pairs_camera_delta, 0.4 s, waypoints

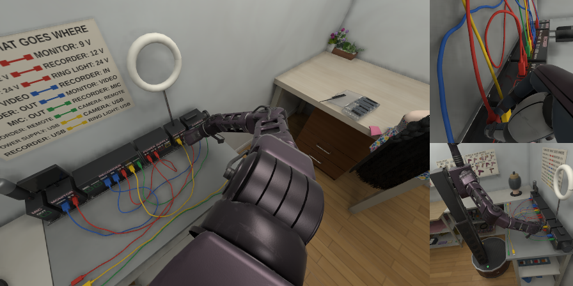R -128 -7 816, -43 9 90, -76 49 -42, 2, tips 12 28 105, 13 49 106, 6 37 56, -8 35 49, -18 35 45. Base. Head -59 52. Camera 697, 0 -61 -79

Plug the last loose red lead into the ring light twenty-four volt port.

position x=-2 y=-4 z=+2 rotation rx=-0.8 ry=-0.8 rz=-0.9 grip=-2 thumb thumb_x=+1 thumb_y=+9 thumb_z=-2 index index_x=+1 index_y=-9 index_z=-3 middle middle_x=+0 middle_y=+0 middle_z=+0 ring ring_x=+0 ring_y=+0 ring_z=+0 little little_x=+0 little_y=+0 little_z=+0 | base forward=+0 left=+0 turn_left=+0.0
